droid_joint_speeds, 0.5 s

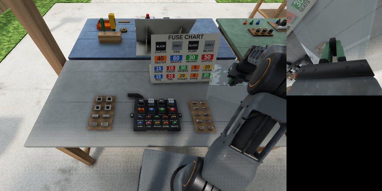R joints 24 31 89 2 48 -10, 554 -219 173, 20 -6 -98, -27 -96 0, 15. Torso joints 534. Base. Head 8 54. Camera 13 177 703, 58 8 -81, 14 -99 0

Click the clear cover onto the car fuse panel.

[-0.37, -0.40, 0.63, -0.28, -0.19, 1.15, 1.00, 0.000, 0.000, 0.000, 0.000, 0.00, 0.00]
